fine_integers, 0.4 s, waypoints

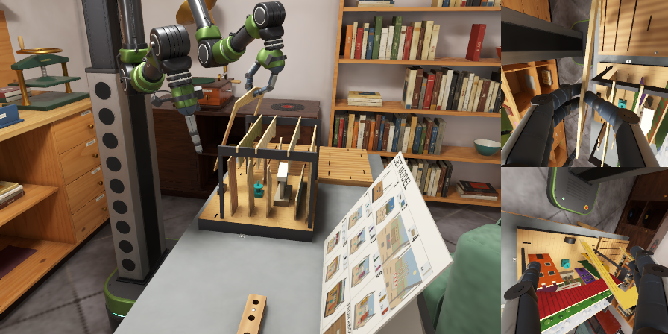R 316 -377 249, -1 56 -83, -36 77 53, 126, tips 0 -75 146, 12 74 147, -12 74 146. L 424 -118 301, -47 0 -88, 88 -9 -47, 0, tips 0 6 144, 12 -8 146, -12 -8 146. Base. Camera 668 -1304 529, -20 91 -38, 98 21 0
31581,-37746,24941,-5293,28611,8817,12610,0,-7548,14576,1152,7390,14671,-1151,7400,14638,42383,-11785,30082,-20392,-18634,5155,0,0,648,14441,1151,-789,14643,-1151,-823,14596,0,0,0

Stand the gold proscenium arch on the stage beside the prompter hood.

31617,-37747,24930,-5288,28605,8836,12565,0,-7541,14580,1151,7380,14678,-1151,7406,14614,38235,-27813,28887,-21071,-21311,1756,0,0,-1855,12936,1152,1607,13345,-1152,1308,13452,0,3,2
